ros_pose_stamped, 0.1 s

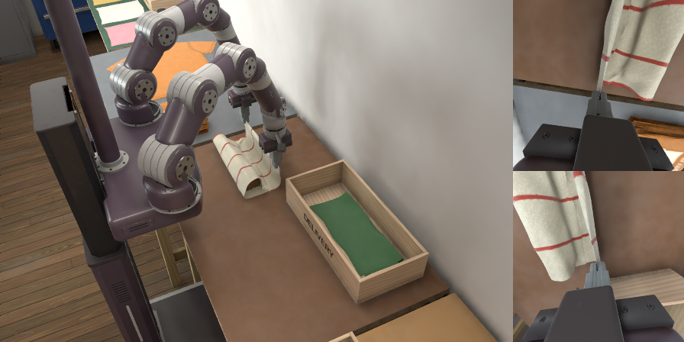R 433 51 891, 1 0 -100, 100 0 1, 2. L 433 337 888, 0 0 -100, -100 0 0, 2. Base. Camera -31 -1057 1923, 25 71 -66, 92 -38 -6
right_pose: {position: {x: 0.4325, y: 0.0515, z: 0.8911}, orientation: {x: 0.708, y: 0.706, z: 0.005, w: 0.002}}
right_gripper: {position: 0.0022}
left_pose: {position: {x: 0.4328, y: 0.3368, z: 0.8882}, orientation: {x: -0.706, y: 0.708, z: 0.000, w: 0.002}}
left_gripper: {position: 0.0023}
base: {forward: 0.0000, left: 0.0000, turn_left: 0.000}

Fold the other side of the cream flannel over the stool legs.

right_pose: {position: {x: 0.3994, y: 0.0505, z: 0.9113}, orientation: {x: 0.708, y: 0.707, z: 0.000, w: 0.001}}
right_gripper: {position: 0.0000}
left_pose: {position: {x: 0.3987, y: 0.3377, z: 0.9091}, orientation: {x: -0.706, y: 0.708, z: 0.002, w: -0.001}}
left_gripper: {position: 0.0000}
base: {forward: 0.0002, left: 0.0000, turn_left: 0.000}
